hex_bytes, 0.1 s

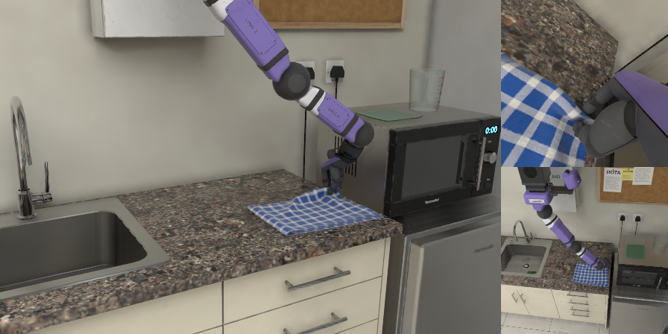R 261 526 1531, 1 100 -4, -42 4 91, 0, tips 19 45 118, 22 60 122, 5 58 123, -13 51 119, -28 53 107. Base. Camera 1451, 0 28 96, 100 -1 0

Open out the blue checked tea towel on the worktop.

7F9810800800800800FFF7DA6E688D80D8CD84080088C82680084D800800840800800800800
